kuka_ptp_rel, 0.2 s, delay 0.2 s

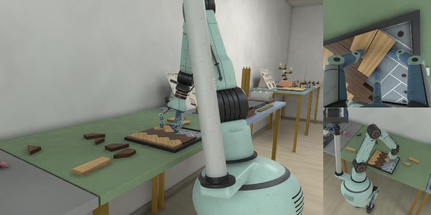R joints 42 12 125 39 41 62, 315 -201 826, 20 21 -96, -67 -68 -29, 64, tips 0 -42 146, 33 20 146, -34 20 146. Torso joints 147. Base. Camera -373 793 1130, 59 -79 -17, -80 -60 2

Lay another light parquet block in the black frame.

PTP_REL {A1 -0.27, A2 -0.07, A3 -0.08, A4 -0.07, A5 0.00, A6 0.36}
GRIP(67.4)
SET_index({index_x -2.0, index_y -0.8, index_z 0.4})
SET_middle({middle_x 2.5, middle_y -0.2, middle_z -0.1})
